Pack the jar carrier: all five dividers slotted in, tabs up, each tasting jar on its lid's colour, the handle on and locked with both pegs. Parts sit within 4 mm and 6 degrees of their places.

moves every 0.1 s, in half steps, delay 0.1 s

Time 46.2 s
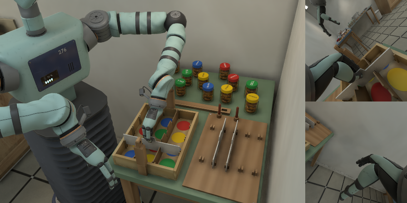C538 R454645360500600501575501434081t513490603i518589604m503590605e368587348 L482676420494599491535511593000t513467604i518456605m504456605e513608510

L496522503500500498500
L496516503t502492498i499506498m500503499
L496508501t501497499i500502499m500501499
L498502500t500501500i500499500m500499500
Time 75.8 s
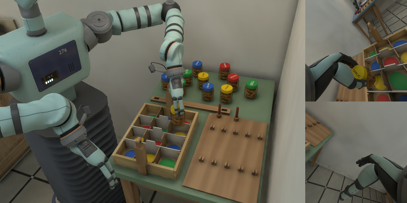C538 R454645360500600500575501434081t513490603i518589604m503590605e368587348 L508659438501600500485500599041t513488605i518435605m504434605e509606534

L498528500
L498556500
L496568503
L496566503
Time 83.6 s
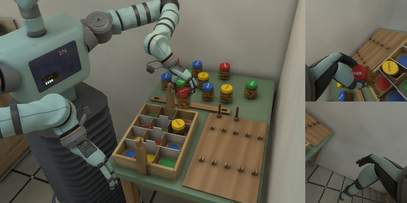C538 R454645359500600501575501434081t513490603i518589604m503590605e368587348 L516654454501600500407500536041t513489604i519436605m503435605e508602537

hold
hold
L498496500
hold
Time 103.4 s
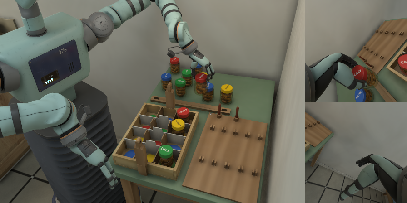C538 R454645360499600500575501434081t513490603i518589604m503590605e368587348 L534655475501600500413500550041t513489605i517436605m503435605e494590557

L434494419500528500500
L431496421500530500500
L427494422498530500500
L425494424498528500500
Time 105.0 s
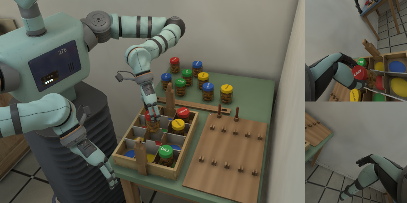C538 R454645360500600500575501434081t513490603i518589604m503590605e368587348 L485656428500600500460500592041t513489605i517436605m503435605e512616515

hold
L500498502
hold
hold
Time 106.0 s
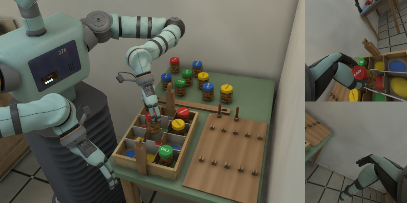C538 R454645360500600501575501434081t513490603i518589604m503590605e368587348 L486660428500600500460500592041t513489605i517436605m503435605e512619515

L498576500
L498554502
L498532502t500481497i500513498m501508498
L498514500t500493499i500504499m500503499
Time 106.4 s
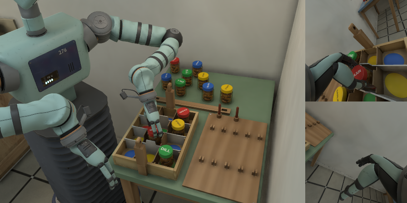C538 R454645360500600501575501434081t513490603i518589604m503590605e368587348 L486676428500600500460500592041t513489605i517436605m503435605e509630517

L498502500t500501500i500499500m500499500
Lt500501500
Lt500501500i500498500m500498500
Lt500501500i500498500m500497500
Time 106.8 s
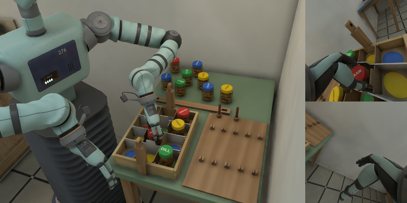C538 R454645360500600501575501434081t513490603i518589604m503590605e368587348 L486678427500600500460500592045t513492605i518434605m503434605e508631517

Lt500504500i500494500m500494500
Lt500504500
Lt500502500m501496500
L498492502t500499500
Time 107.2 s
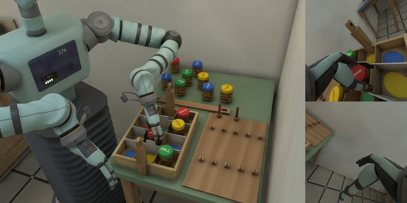C538 R454645360500600501575501434081t513490603i518589604m503590605e368587348 L486679428500600500460500592053t513495605i518429605m503429605e508631517

L498466502
L498440500
L496446501
L498464502
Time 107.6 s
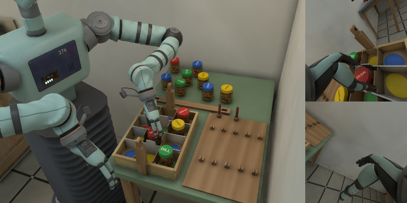C538 R454645360500600501575501434081t513490603i518589604m503590605e368587348 L486672428500600500460500592054t513494605i518428605m503427605e510627516

L498482502
hold
hold
B501499501
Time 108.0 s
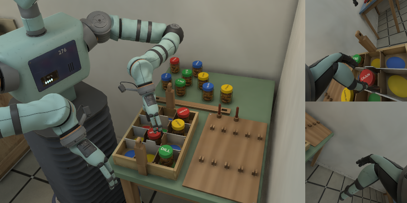C538 R454645360500600501575501434081t513490603i518589604m503590605e368587348 L486667428500600500460500592054t513494605i518428605m504427605e510624516

B503495511
B507487526
B510482537
B510483535
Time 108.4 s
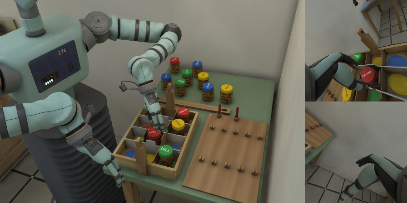C538 R460644360499600500578500438081t513490603i518589604m503590605e372587344 L488667430500600500455500589054t513494605i518428605m504427605e508624518

B506489521
B503495512
B502496520
B503492537
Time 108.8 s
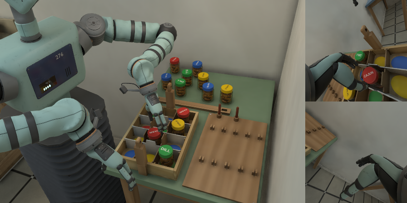C538 R466645358500600501582501443081t513490603i518589604m503590605e381587338 L489668430500600501449500586054t513494605i518428605m504427605e503624521

B504489550
B505487556
B505487554
B504489545
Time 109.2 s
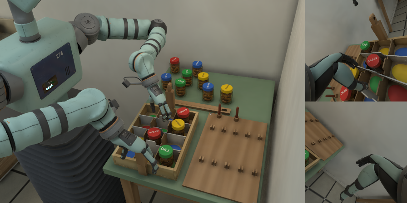C538 R481645368499600500590501457081t513490603i518589604m503590605e398587334 L493668442500600500437500577054t513494605i518428605m504427605e494625532

B502493530
B501498512
hold
hold
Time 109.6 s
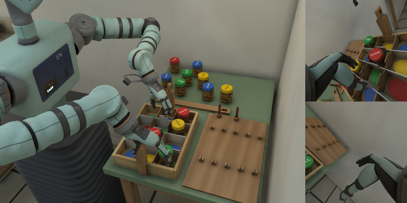C538 R487645373499600500593501464081t513490603i518589604m503590605e410587332 L493667447500600500431500572054t513494605i518428605m504427605e486624539

hold
hold
R498496498 L498494498
R496482501e500488502 L498482500e496490499
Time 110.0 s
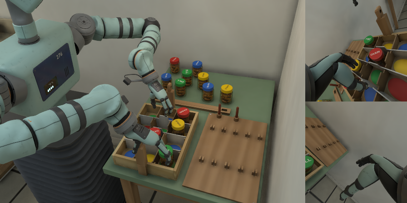C538 R487645373499600500593501463081t513490603i518589604m503590605e410587332 L493668447500600500431500572054t513494605i518428605m504427605e486624539

R495466503e497470506 L497468504e492476501
R495458503e497460508 L495460503e490468500
R498466502e499466506 L496466501e490472498
R500482500e501480504 L498480500e492486499
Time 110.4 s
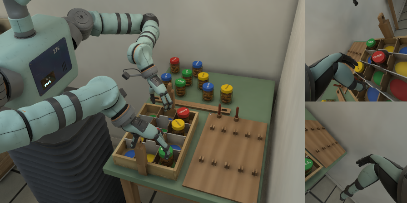C538 R487638373500600500593501463081t513490603i518589604m503590605e408581333 L493661448500600500431500572054t513494605i518428605m504427605e485620539

L500496500
hold
R500498500
hold
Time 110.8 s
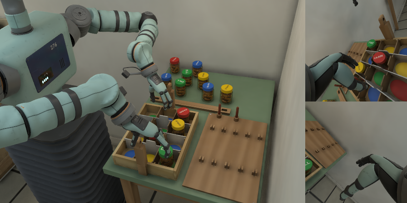C538 R487637373499600500593501463081t513490603i518589604m503590605e409579334 L494660448500600500431500572054t513494605i518428605m504427605e484618539

hold
L508492528500494500500t500504500i500496500m500497500
L519488556500488500500
L526492577500484500500m500497500
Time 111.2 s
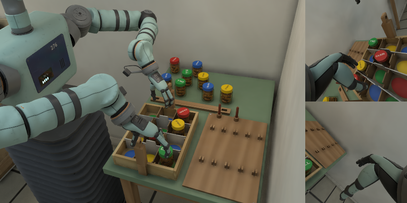C538 R487637373499600500593501463081t513490603i518589604m503590605e409579334 L495659452500600500429500570057t513496605i518426605m503426605e483617541

L532498588500482500500
L533502593500482500500i500499500
L531504592500482500500
L531504590500480498500
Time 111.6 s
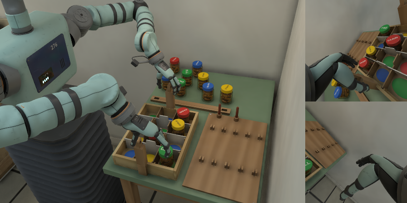C538 R487637373499600500593501463081t513490603i518589604m503590605e408579334 L502659471500600500420500560061t513498605i518424605m503424605e475610557

L533504591500480498500
L531506590502482500500
L531508590502482500500
L532514588500480500500
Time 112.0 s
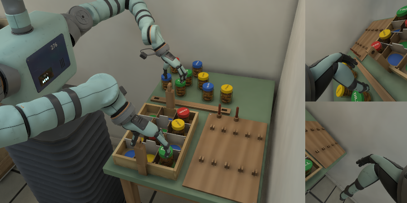C538 R487637373499600500593501463081t513490603i518589604m503590605e409579334 L510661491500600500412500548062t513498605i518424605m503424605e464600569

L530518584500482500500
L523532567502486498500
L515546543502490498500
L505542519500496500500
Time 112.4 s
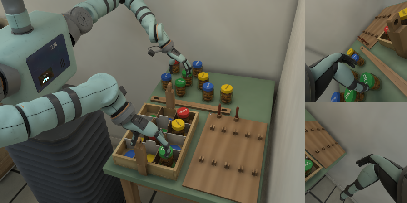C538 R487637373499600500593501463081t513490603i518589604m503590605e409579334 L516668508500600500407500537062t513498605i518424605m503424605e457594574

L499530504
L498514500
hold
hold
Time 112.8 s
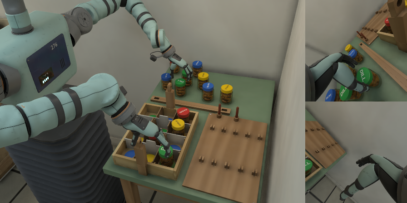C538 R487637373499600500593501463081t513490603i518589604m503590605e409579334 L517674510500600500407500536062t513498605i518424605m503424605e457598574

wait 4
L496496497
hold
hold
hold
L496516499t500496500i500505500m500505500
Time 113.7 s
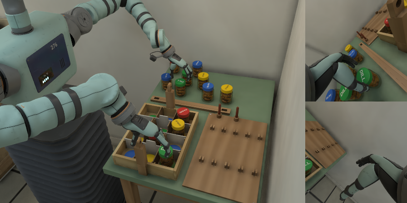C538 R487637373499600500593501463081t513490603i518589604m503590605e409579334 L517674509500600500407500536062t513498605i518424605m503424605e457598574

L496534497
L496530497500498500500t500496500i500505500m500505500
L498516500t500496500i500505500m500505500
Lt500496500i500505500m500505500
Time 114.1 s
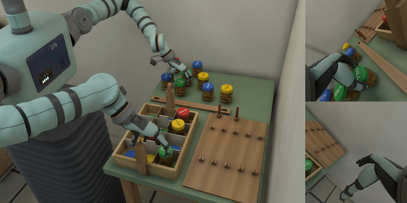C538 R487637373499600500593501463081t513490603i518589604m503590605e409579334 L516680509500600500407500536054t513494605i518428605m504428605e458603573

Lt500496500i500505500m500505500
Lt500496500i500505500m500505500
Lt500496500i500501500m500501500
Lt500495500i500503500m500502500
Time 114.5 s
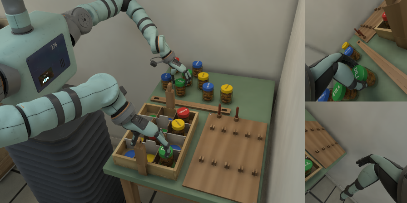C538 R487637373499600500593501463081t513490603i518589604m503590605e409579334 L517681509500600500406500535045t513491605i518433606m503433606e458604573

Lt501485498i500509498m500505498
Lt501477496i499515497m500508498
Lt501476495i499516497m500509498
Lt501475495i499517497m500511498
hold
L498492500t502475494
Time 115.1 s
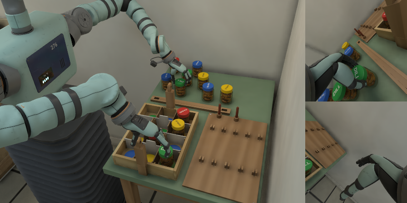C538 R487637373499600500593501463081t513490603i518589604m503590605e409579334 L517681509500600500406500535041t513489605i518436605m503435605e458604573

L496464497
L497430491500502498500
L502410476500508498500
L503406458500512500500
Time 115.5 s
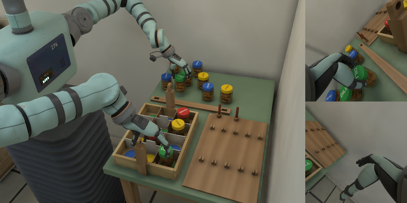C538 R487637373499600500593501463081t513490603i518589604m503590605e409579334 L517671508501600500407500537041t513489604i518436605m503435606e457599574

L507420436500518500500
L512442417500524500500
L514464405500528500500e559538453
L513480399500530500500e562542445
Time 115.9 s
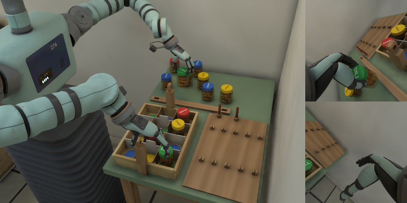C538 R487637373499600500593501463081t513490603i518589604m503590605e409579334 L519656493500600500414500551041t513489604i518436605m503435606e463597570

L503490397500530500500e559542441
L491492397500532500500
L472492402498534500500
L455492407498534498500t500475494m501510497
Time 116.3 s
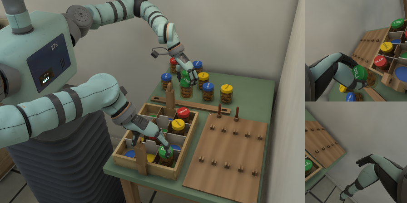C538 R487637373499600500593501463081t513490603i518589604m503590605e409579334 L519655470500600501429499570041t513489604i518436605m503435606e476605557

L436494420498532498500
L423494430500530500500
L415494437500528500500
L416496445498526500500
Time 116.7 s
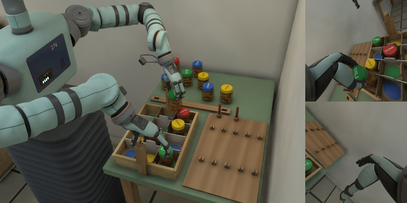C538 R487637373499600500593501463081t513490603i518589604m503590605e408579334 L505654452501600501448500585041t512489604i518436605m503435606e482610546

L434504458498520502500
L456510474500514502500
L476506488
hold
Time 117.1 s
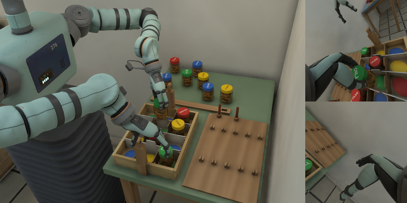C538 R487637373499600500593501463081t513490603i518589604m503590605e408579334 L492656444500600500460500592041t512489604i518436605m503435606e485614540

L498498502
Lt502474494
hold
hold
L498532498
